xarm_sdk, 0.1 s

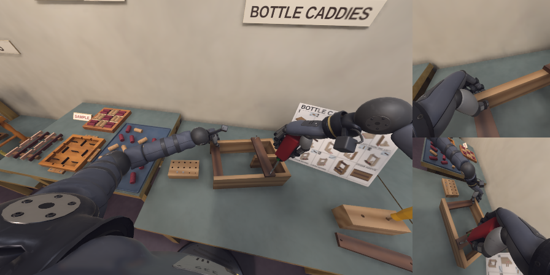R 484 -128 286, 0 0 -100, 48 87 0, 36, tips 16 21 124, 21 73 125, 4 71 125, -13 69 122, -27 68 109. L 606 134 86, 17 -39 -90, -92 -40 0, 14, tips 15 -30 124, 22 -58 125, 4 -59 125, -13 -59 121, -28 -58 109. Base. Head 20 47. Camera 125 27 652, 64 23 -73, 34 -94 0
right.set_servo_cartesian([484.3, -127.9, 286.2, -179.8, -0.2, 151.0])
right.set_gripper_position(318)
right.move_thumb(15.5, 21.3, 124.3)
right.move_index(21.2, 73.1, 125.4)
right.move_middle(3.9, 71.4, 124.7)
right.move_ring(-12.6, 69.5, 121.5)
right.move_little(-27.4, 68.3, 109.4)
left.set_servo_cartesian([605.9, 134.0, 85.9, -179.7, -25.2, -66.7])
left.set_gripper_position(120)
left.move_thumb(15.2, -30.2, 124.1)
left.move_index(21.6, -58.2, 125.0)
left.move_middle(3.7, -59.1, 124.6)
left.move_ring(-12.9, -59.1, 121.0)
left.move_little(-28.1, -57.8, 109.2)
base.move(0.0, 0.0, 0.0)
head.move(19.8, 47.0)

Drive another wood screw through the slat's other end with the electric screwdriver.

right.set_servo_cartesian([483.5, -125.3, 287.0, -179.8, -0.1, 151.0])
right.set_gripper_position(186)
right.move_thumb(17.9, 56.3, 112.3)
right.move_index(20.1, 52.3, 119.6)
right.move_middle(3.7, 61.3, 121.7)
right.move_ring(-11.6, 64.5, 120.1)
right.move_little(-27.3, 68.8, 109.4)
left.set_servo_cartesian([606.0, 134.3, 86.0, -179.7, -25.3, -66.5])
left.set_gripper_position(0)
left.move_thumb(16.2, -46.1, 119.2)
left.move_index(20.5, -50.6, 121.8)
left.move_middle(3.9, -56.4, 123.5)
left.move_ring(-12.7, -57.3, 120.4)
left.move_little(-27.2, -56.0, 108.7)
